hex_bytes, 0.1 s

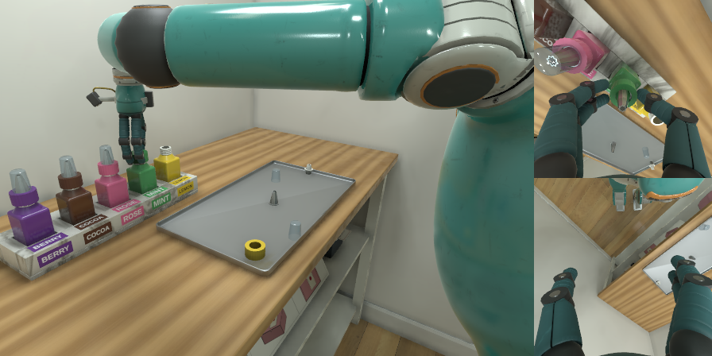R 414 8 702, 0 100 0, -95 0 -31, 126, tips 0 -75 146, 12 74 147, -12 74 147. L -274 242 691, 0 100 0, -14 0 99, 37, tips 0 27 144, 12 -27 147, -12 -27 147. Base. Camera 1170, 1 39 92, 100 -3 0

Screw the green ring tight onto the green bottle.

8008008008008008000008008008008008008008008008007FD80F7FA800800800C51800800800800800800800800800800800800
